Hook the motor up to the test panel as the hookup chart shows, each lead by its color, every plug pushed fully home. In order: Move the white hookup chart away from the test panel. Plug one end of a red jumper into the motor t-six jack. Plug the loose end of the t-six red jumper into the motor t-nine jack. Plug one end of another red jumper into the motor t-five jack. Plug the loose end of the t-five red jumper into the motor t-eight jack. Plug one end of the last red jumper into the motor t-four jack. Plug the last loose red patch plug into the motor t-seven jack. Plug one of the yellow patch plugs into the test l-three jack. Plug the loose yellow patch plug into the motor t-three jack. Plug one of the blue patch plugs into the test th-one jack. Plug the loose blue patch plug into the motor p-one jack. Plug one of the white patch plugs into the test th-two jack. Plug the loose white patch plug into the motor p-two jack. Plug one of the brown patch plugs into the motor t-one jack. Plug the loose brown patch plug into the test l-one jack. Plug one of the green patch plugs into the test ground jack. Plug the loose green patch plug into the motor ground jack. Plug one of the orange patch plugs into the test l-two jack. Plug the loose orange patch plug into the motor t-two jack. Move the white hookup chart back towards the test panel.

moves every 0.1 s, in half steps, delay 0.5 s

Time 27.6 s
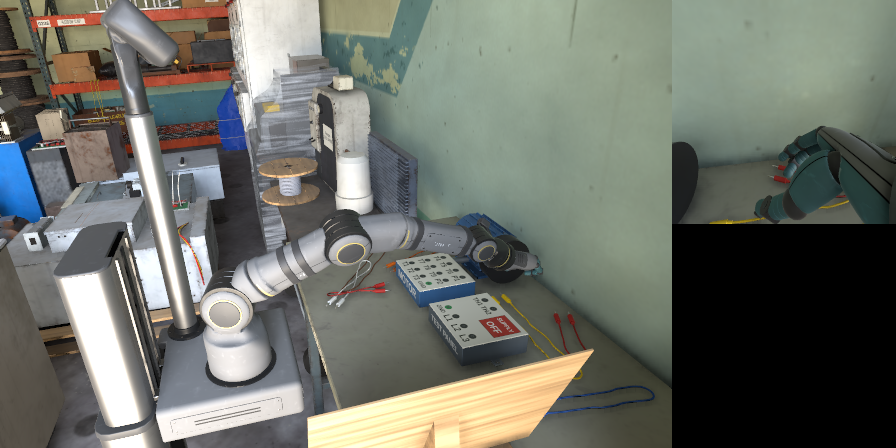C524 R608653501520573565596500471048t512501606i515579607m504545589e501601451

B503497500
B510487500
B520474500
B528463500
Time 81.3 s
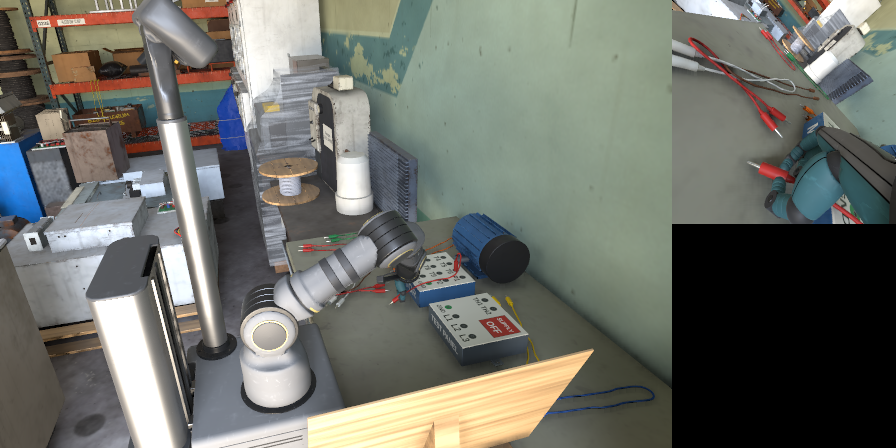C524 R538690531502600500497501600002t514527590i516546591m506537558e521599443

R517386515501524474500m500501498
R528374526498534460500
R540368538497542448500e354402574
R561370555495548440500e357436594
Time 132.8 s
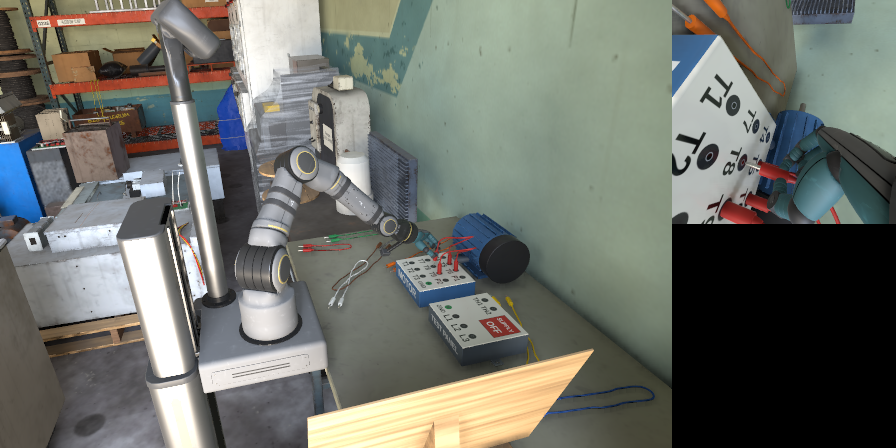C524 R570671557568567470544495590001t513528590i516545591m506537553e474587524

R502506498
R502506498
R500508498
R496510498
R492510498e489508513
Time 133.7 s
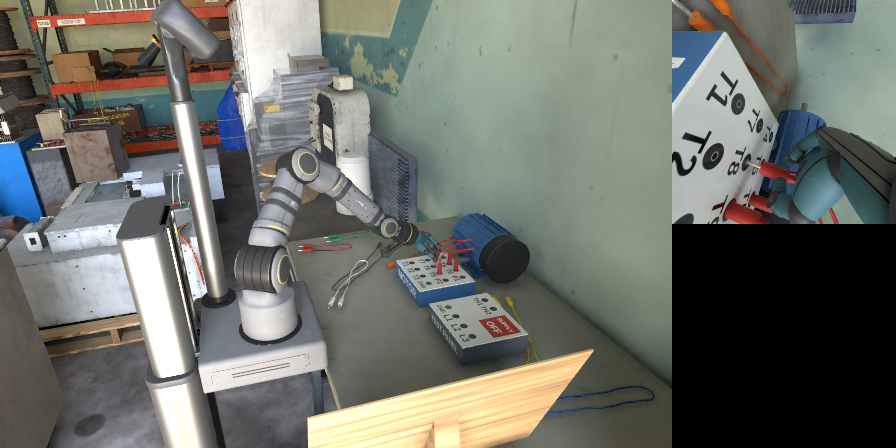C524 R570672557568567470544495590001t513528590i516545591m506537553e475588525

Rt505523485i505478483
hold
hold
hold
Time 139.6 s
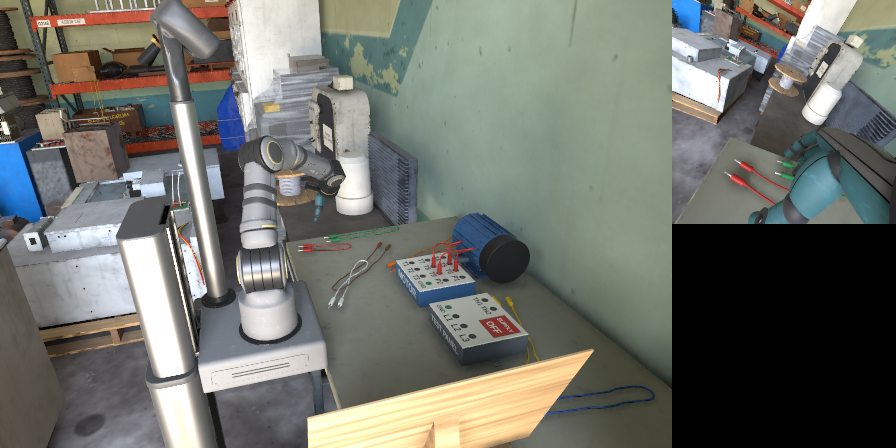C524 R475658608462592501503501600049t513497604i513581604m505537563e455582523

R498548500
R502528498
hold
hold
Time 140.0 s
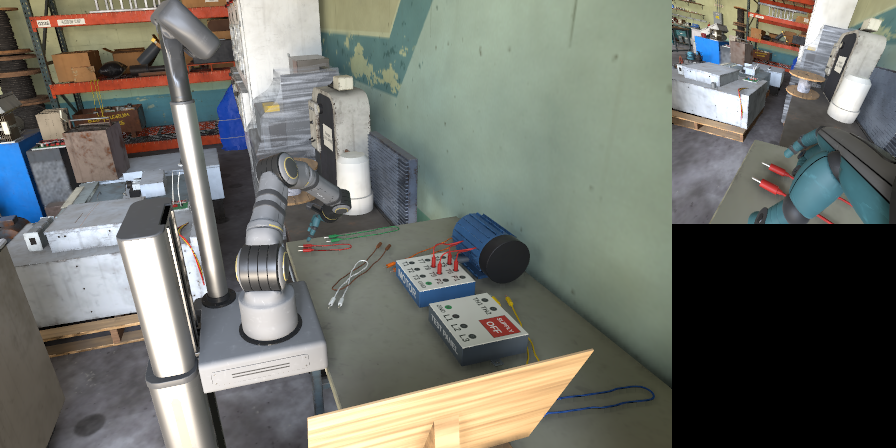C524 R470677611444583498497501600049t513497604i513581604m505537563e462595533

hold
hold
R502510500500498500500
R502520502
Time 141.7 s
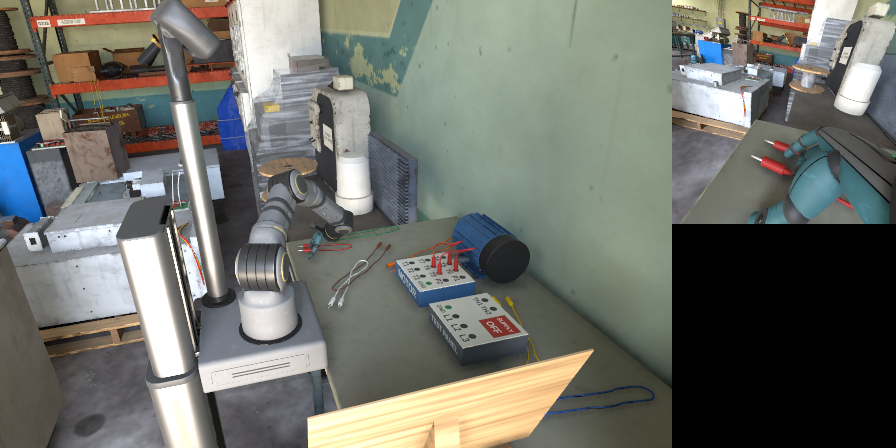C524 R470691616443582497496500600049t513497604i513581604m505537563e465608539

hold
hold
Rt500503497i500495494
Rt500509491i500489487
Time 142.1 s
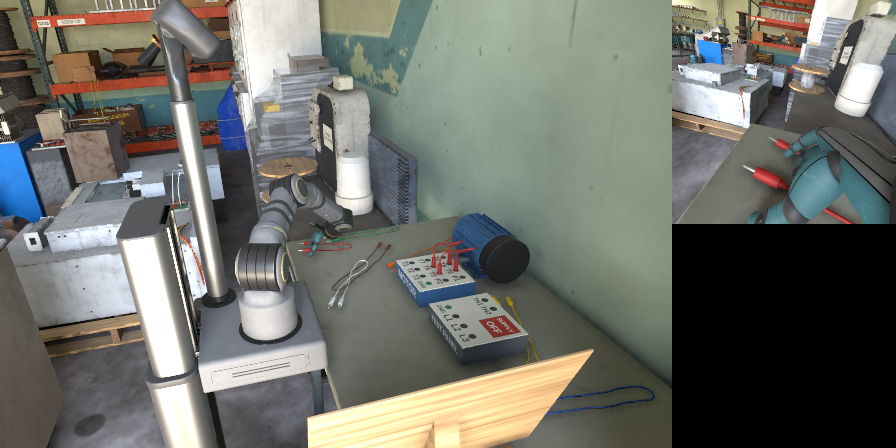C524 R469691619443582497496500600049t513497604i513581604m505537563e465609540

R502500498t499512488i500489488
Rt500511489i501490492
Rt500510494i501490498
Rt501509498i501493500
Rt501505499i501495500
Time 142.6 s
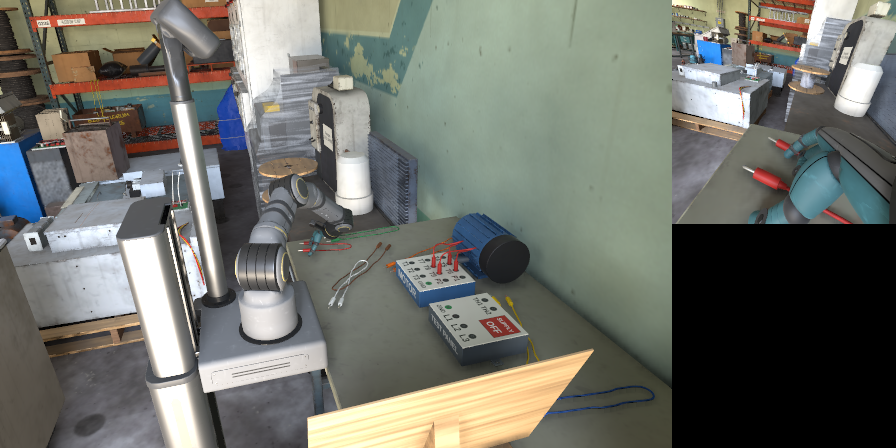C524 R469691619443582498496500600042t513501601i513574599m505537563e465609540

Ri501496500
Rt500501500
Rt500501500
Rt500503500i500499500
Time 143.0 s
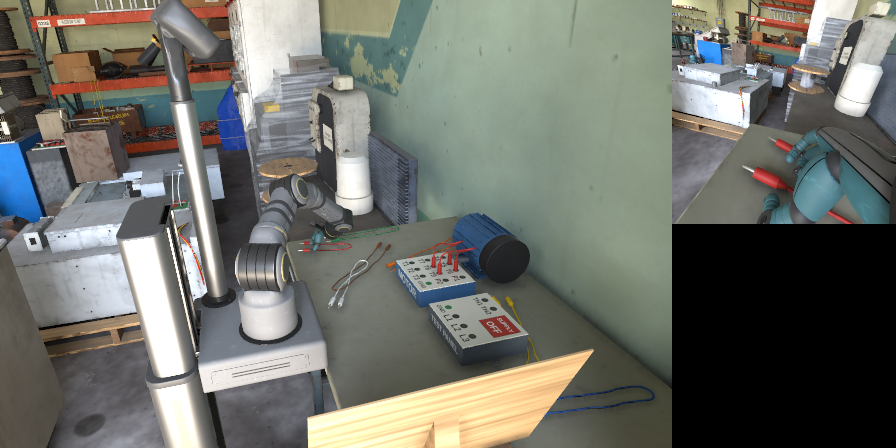C524 R469691619443582498496500600022t513514591i514562592m505537563e465609540

Rt500501499i500498499
Rt500505499i500494498m500500498
Rt500501500i499500500m500500499
R500500498t500504499i500498499
R500502498t500500501i499503501m500500501
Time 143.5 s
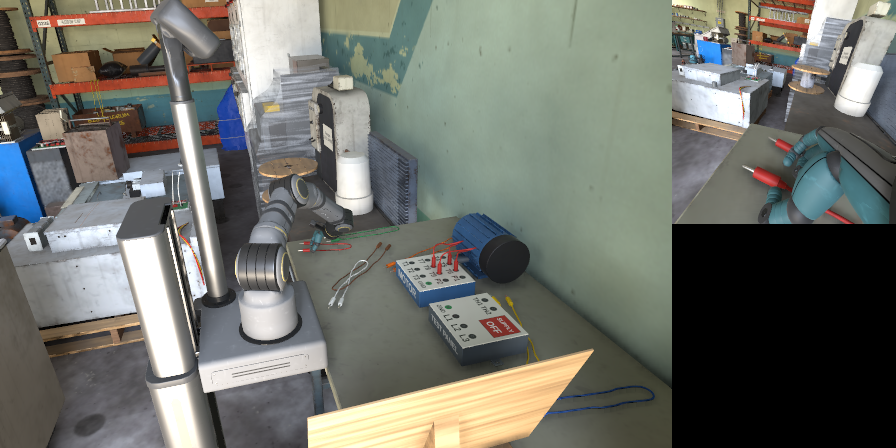C524 R469691619443582498496500600016t514518591i515558592m505537563e465609540

R498506498
R496510498t500499501
R494516498i500501500
R492518498
R494518498
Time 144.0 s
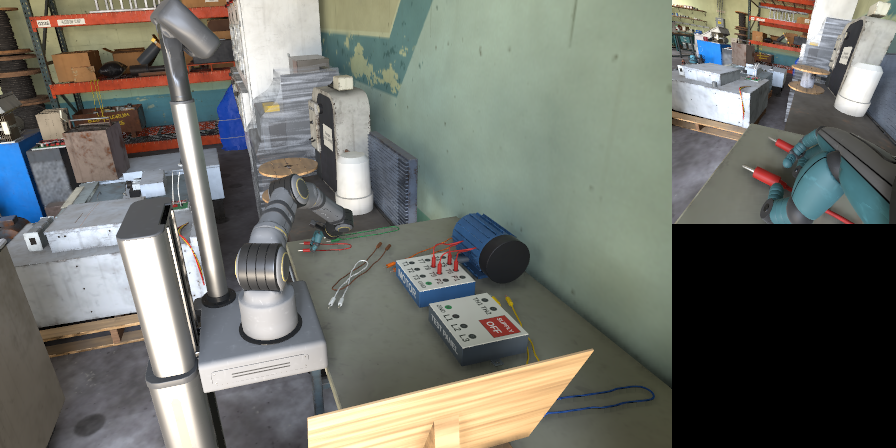C524 R469691619443582498496500600012t514522590i515556591m505537562e465610540

hold
hold
hold
Rt500502500i500498500
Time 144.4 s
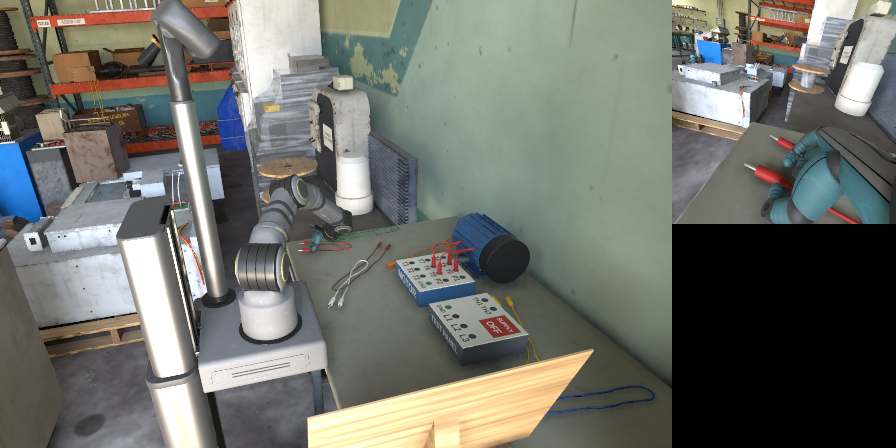C524 R469693619443582498496500600013t514521591i514558592m505537562e465611540

Rt500505500i500495500
hold
Ri501496500
Ri501496500
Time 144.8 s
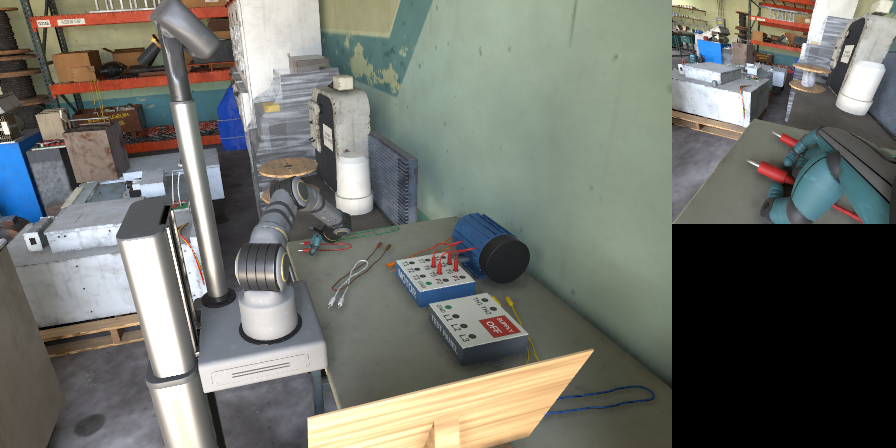C524 R468695619443582498496500600013t514521590i514558591m505537562e465611540

Ri500496500
Rt499502500i500496500
R500502498t499503501i500496501
Ri500496501
Rt499499500i500499500
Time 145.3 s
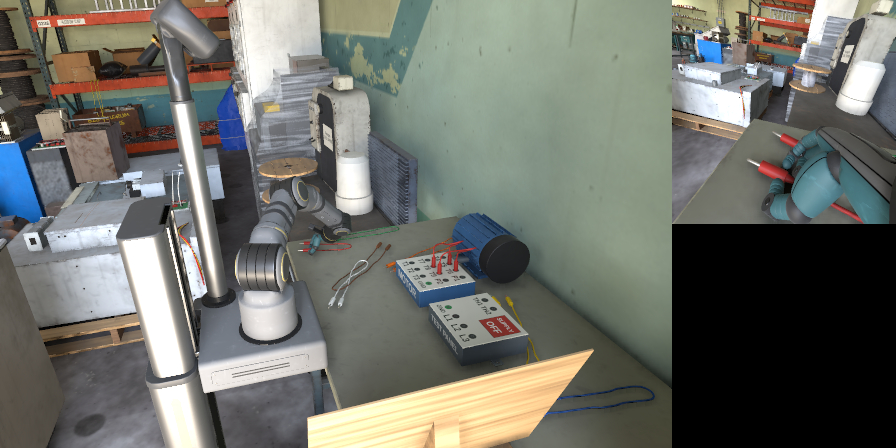C524 R468695619443582498496500600007t515525590i515553591m505537562e465611540

Rt500502498i501498498m500500499
Rt500505496i501495496m500500497
Rt500508496i501492496
Ri501493497m500500497
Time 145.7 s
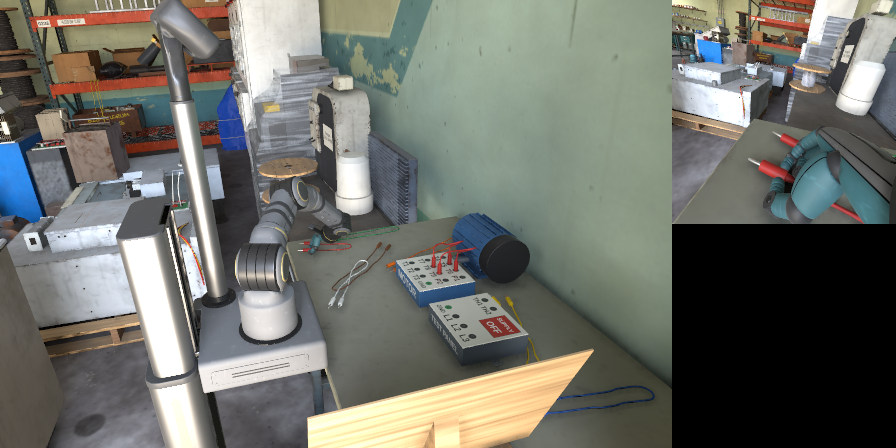C524 R468695619443582498496500600003t515527591i515549592m505537562e465611540

Rt500508497i501493497m500500497
Ri501493497
Rm500500497
hold
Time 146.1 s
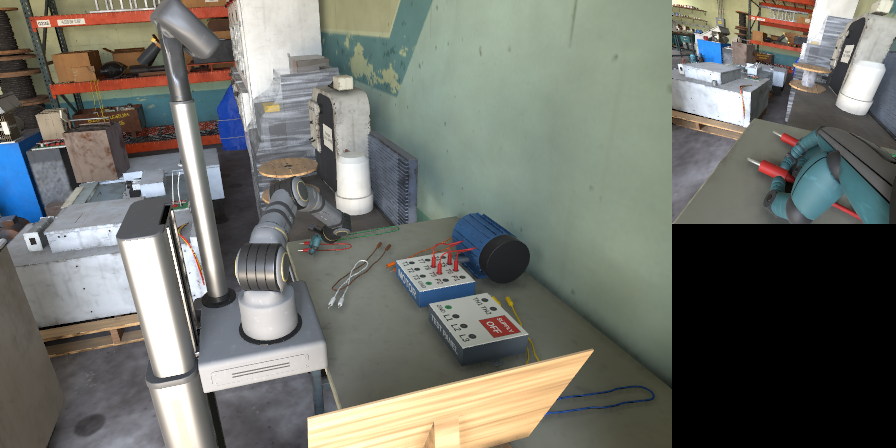C524 R468695619443582498496500600002t515528589i516548590m505537560e465611540

hold
R502492498t501511496i502490495m500500498
R502482498t502517491i503484490
R506460500502502500500t503521488i505481487m500501498
R512438503504504496500t503518490i504483489m500501498
R530416506509508489500t502514493i503487492
R551398511513514483500t501510495i502490494m500501498e487438477
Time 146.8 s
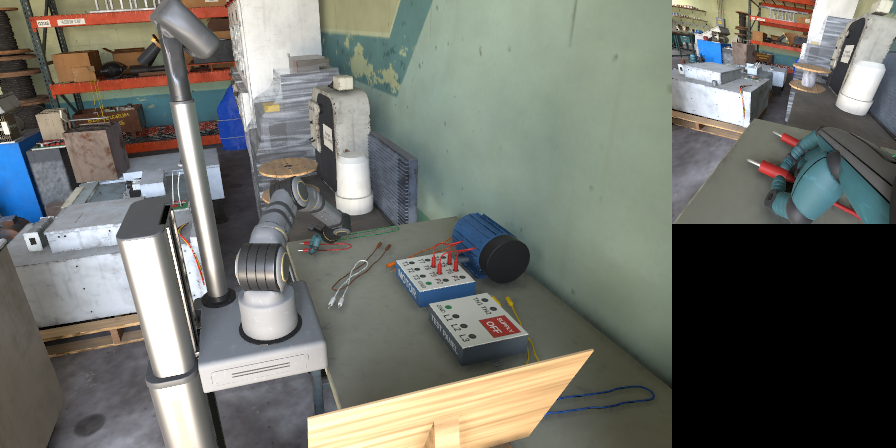C524 R468695619443582498496500600002t515528589i516548590m505537556e465611540

R579386516521520473500m500500499
R603382514524528465500
R623386507524534457500
R634392494521538451500
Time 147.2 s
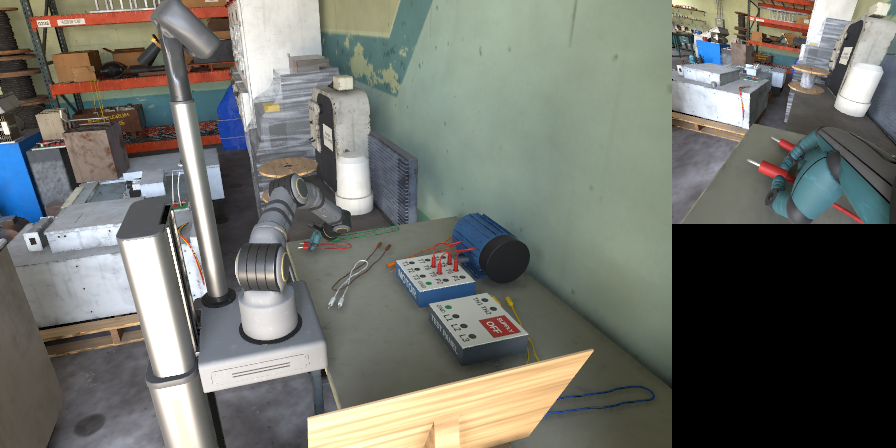C524 R469689620444583499497499600001t515529590i515547591m505538553e465606539

R643402478517542447500e483436455
R646412462511542443500t502513493i501487492m500500501e480444457
R647428446505544442500t502515492i501486490
R646442430497544440500t502517490i502484488
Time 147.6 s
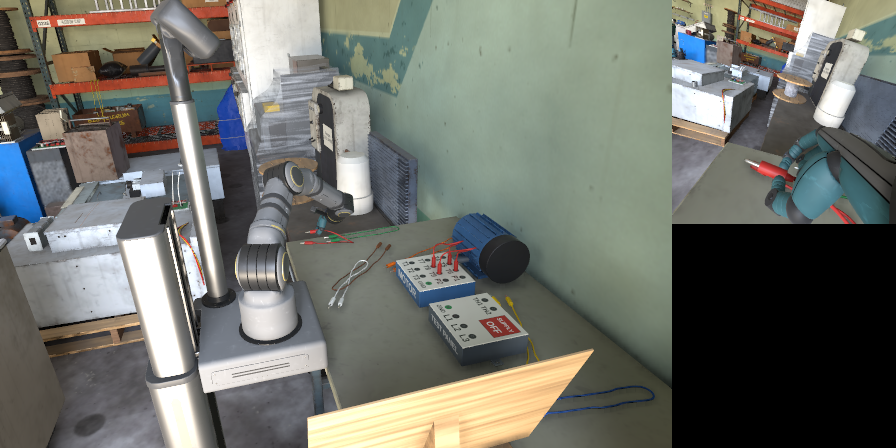C524 R480673622456589513507489599002t515528590i517547592m505538552e463595534

R643460414489546441500t503519489i503482487
R639476400481544441500t504521487i504481485
R630492389473544441500t504522486i504480484e479484485
R623506379467542442500i505480485e478494495
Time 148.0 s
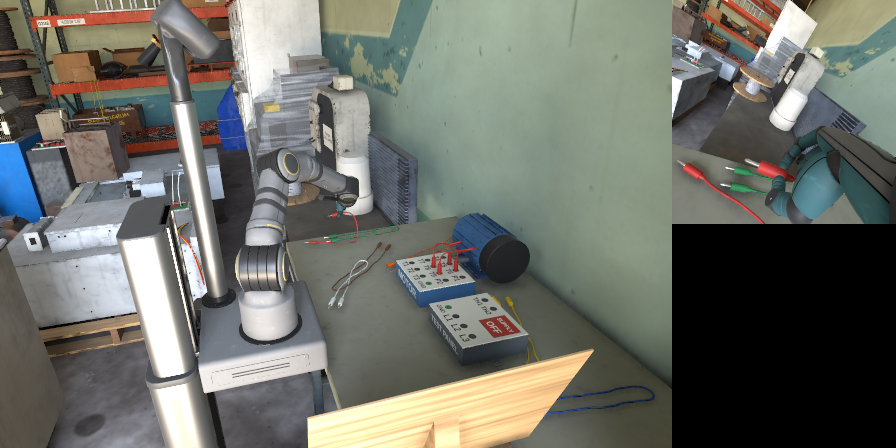C524 R502659620486595527523476594002t515528590i517547592m505538552e461586527

R611524370459540444500e471508512
R600540360453540449500e442544543
R588552357447538453500e416586573
R578554359445534457500
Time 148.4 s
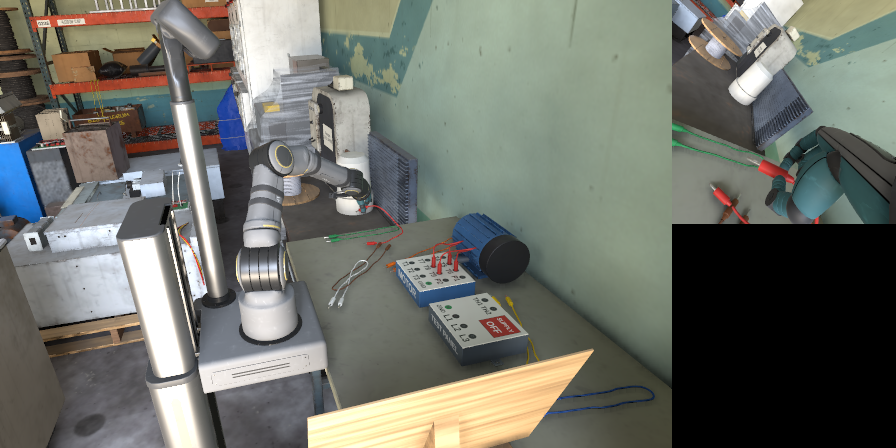C524 R525653608521595522536472589001t515529590i515547591m505538553e458581522

R571546376448528463500
R568542396454522469500
R568534430465516478500
R572526462477510487500
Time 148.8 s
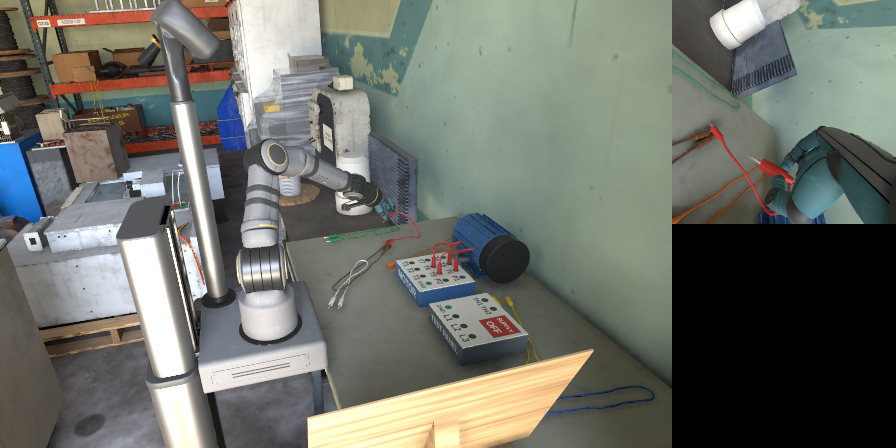C524 R542657588548588495547479585001t515529590i515547591m505538553e452585526

R577516488488506493500t503520487i505481486
R580510503t502516490i503485489m500500499
R583508511t502512494i503488493
R581506515i503488492
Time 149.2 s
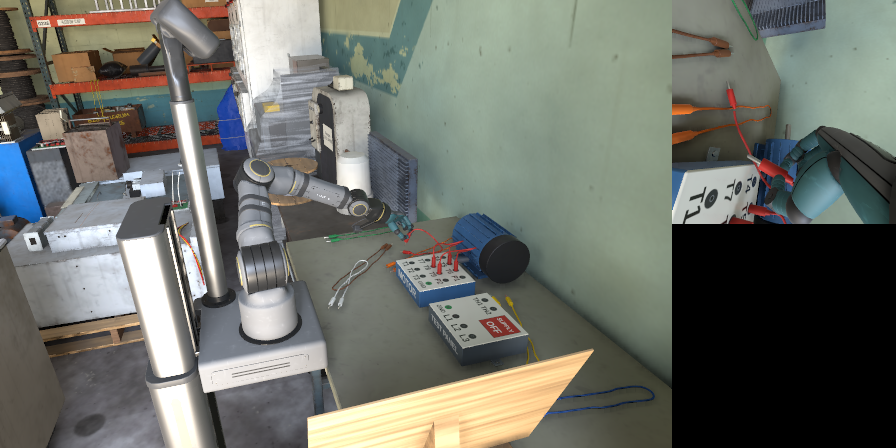C524 R554663569560572466557491582001t515529590i515547592m505538553e444603537

R577508516t502515492i503486490e569542508
R569510516t502517490i504484489
R553512513t502519488i504483487
R539512510t502518489
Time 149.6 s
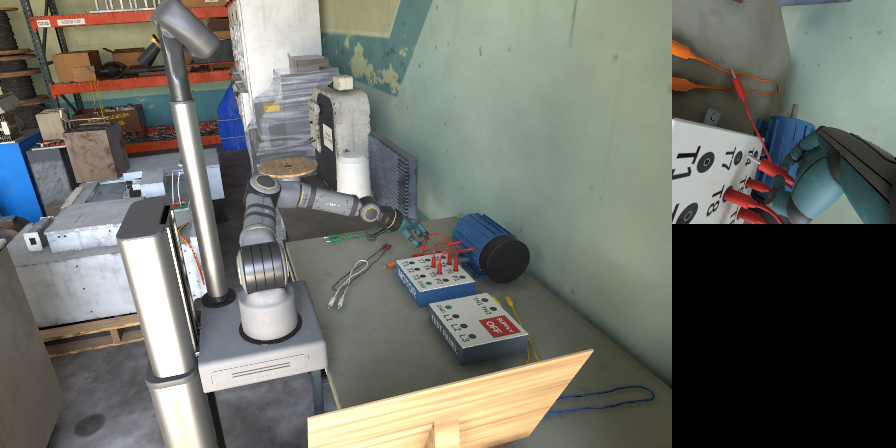C524 R565666566562567459559495580001t516529590i516547592m505538552e452612541

R522508505t501514492i503486491
Rt501510495i502490494
hold
hold
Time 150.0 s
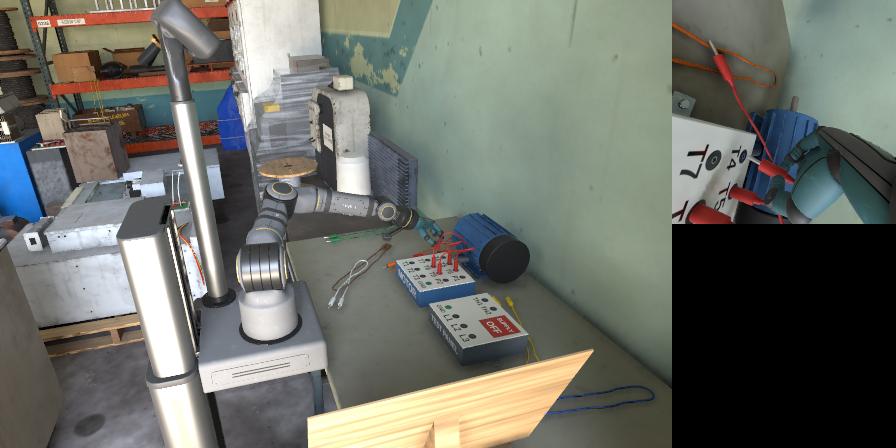C524 R576667569562567458559495580001t516529590i515547592m505538552e461618543

hold
hold
hold
R502504494
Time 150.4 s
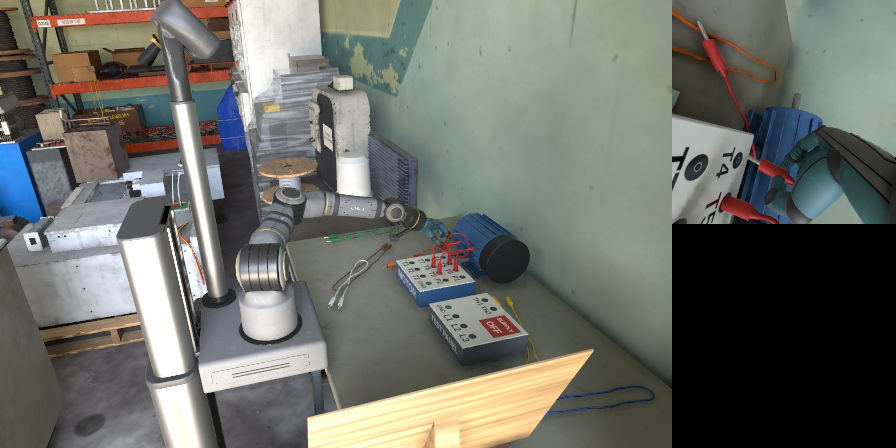C524 R580669570562567459559495580002t516528590i516547592m505538552e464620543

R503508490
hold
hold
hold
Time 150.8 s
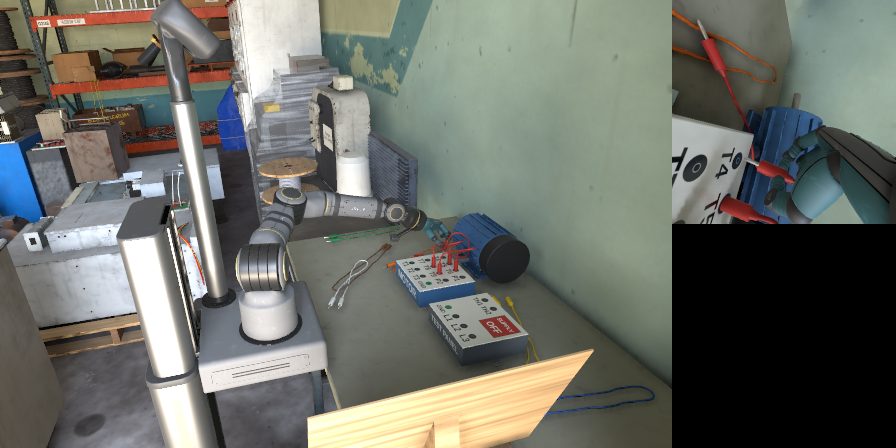C524 R580669570562567459559495580002t515528590i517547592m505538552e464620542

hold
hold
hold
R502502498
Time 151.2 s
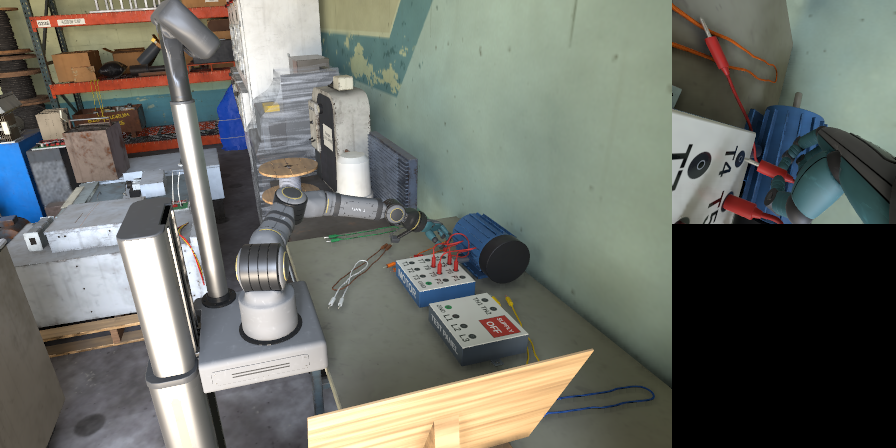C524 R580670569562567459559495580002t515528591i517547592m505538552e465619542

R502504498
R502506498
R500506498
R500506498
R500506498
R496508500
R492508502t503511495i501489493m500500501
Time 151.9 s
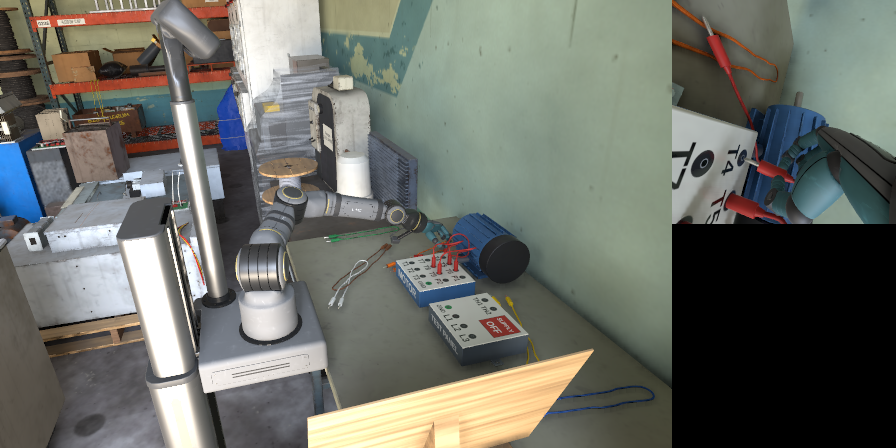C524 R580670569562567459559495580002t515528591i517547592m505538552e465619542

R486508505
R484504505t503512494
R488504505t503515492i503488491
Rt504517491i504486490
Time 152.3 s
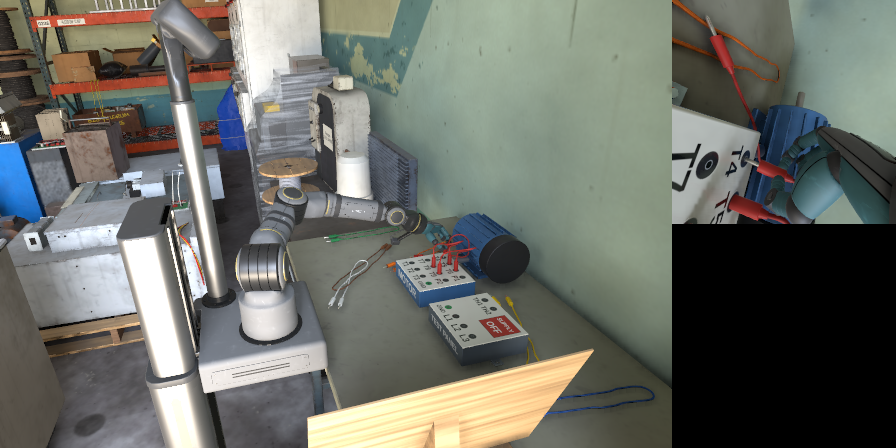C524 R580671569562567459559495580002t515528591i517547592m505538552e465620542

Rt504519489i504484488
Rt504521487i505482486
Rt504523485i505480484
hold
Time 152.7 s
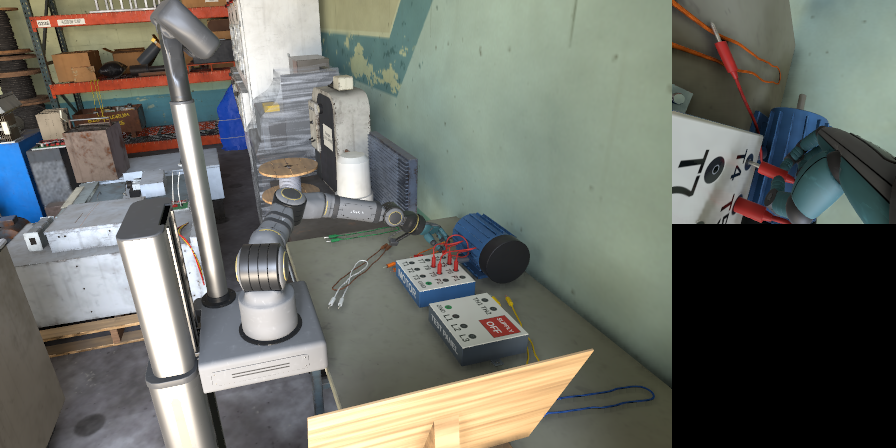C524 R578672570562567459559495581002t515528591i515547592m505538553e463620543

hold
R500504500
R502506500
R502510500
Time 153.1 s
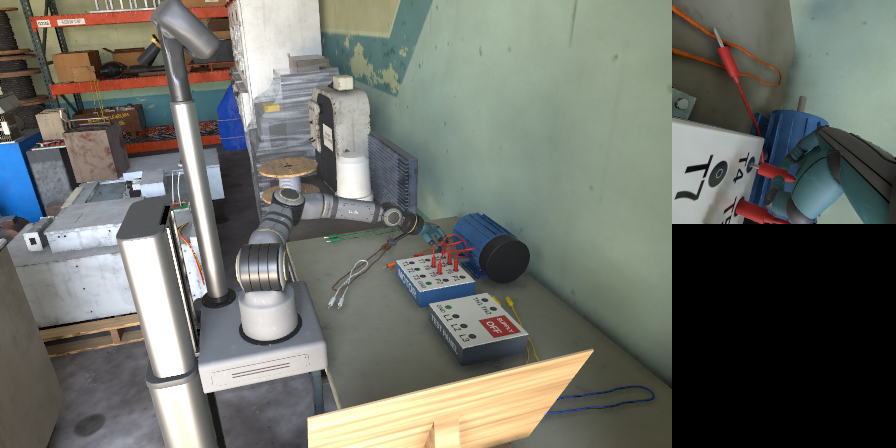C524 R578672570562567459559495580002t516528591i515547592m505538553e463621543

R500516500
R500524498
R500528498
R500530498
R500534498
R500536498
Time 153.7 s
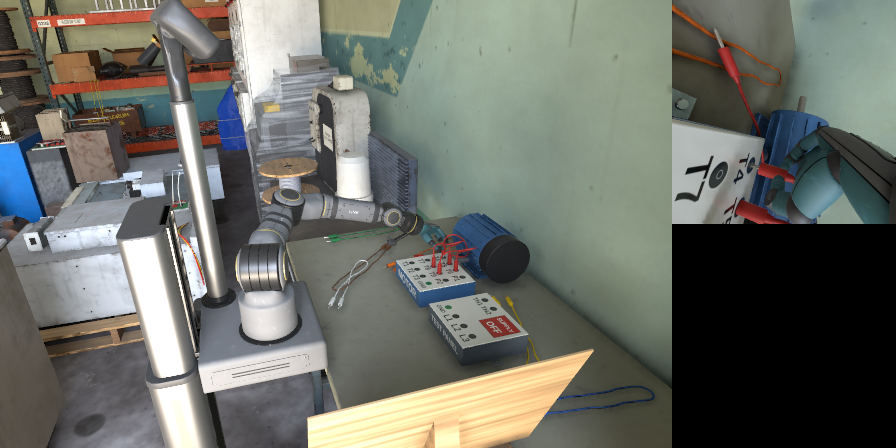C524 R578672570562566459559494580001t515528591i515547592m505538553e463621543

R502530496
R500530496t504522486
R502528496
R504518498
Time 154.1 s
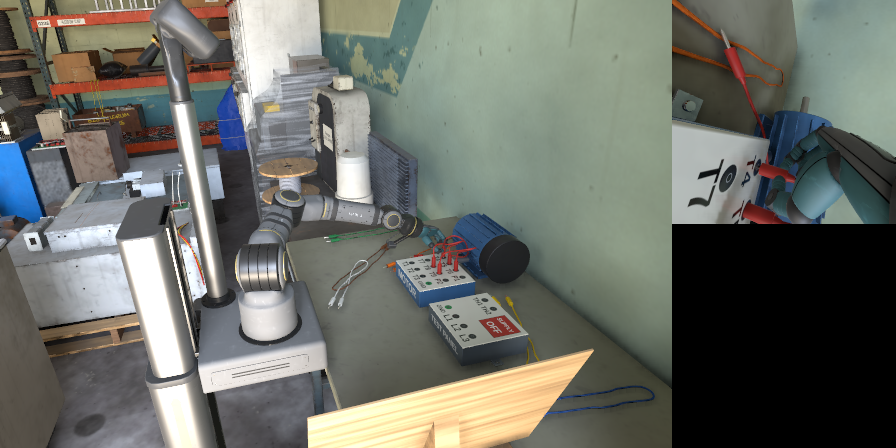C524 R578675570563566459559494581001t514529590i515548592m505538553e463622543

R504508500
R504506500
hold
hold
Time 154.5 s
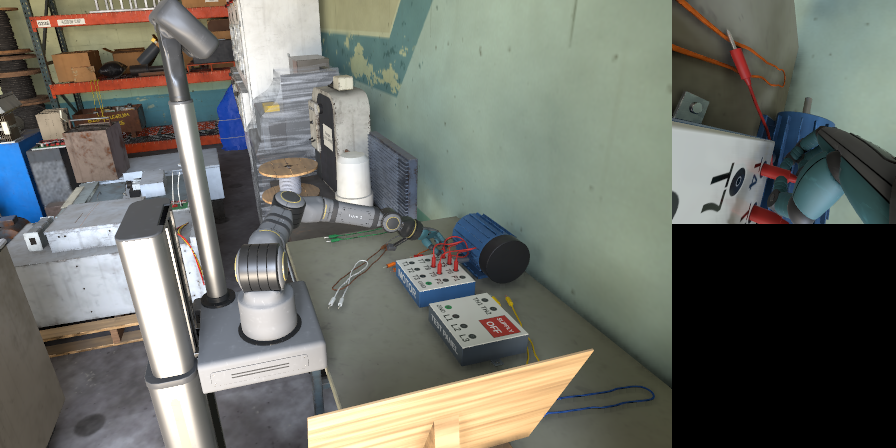C524 R577676570563566459559493580001t512530589i515548592m505538553e463623543

hold
R504504498t503511494i503488493
R504502498t500500499i500499500
R504500498t500499500i500501500
